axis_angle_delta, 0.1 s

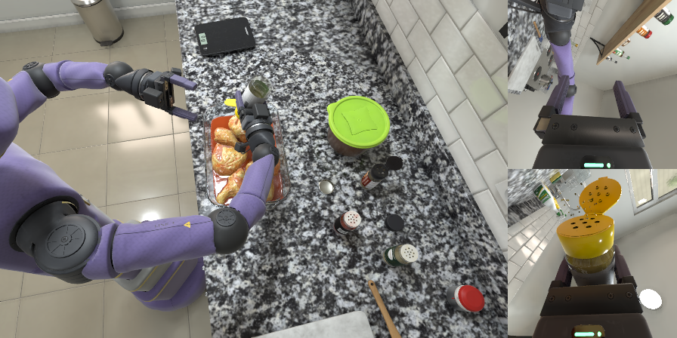R 523 -164 230, 68 73 0, -68 63 37, 53. L 377 -111 328, 21 -98 0, 33 7 94, 68. Camera 141 -431 828, 34 22 -92, 57 -82 1

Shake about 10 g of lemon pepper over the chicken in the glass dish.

right position: -0.2 -0.6 -1.0; rotation: 0.71 -0.69 -0.14 0.3; gripper: 4.4
left position: 0.1 0.0 -0.1; rotation: 0.45 0.84 0.31 0.1
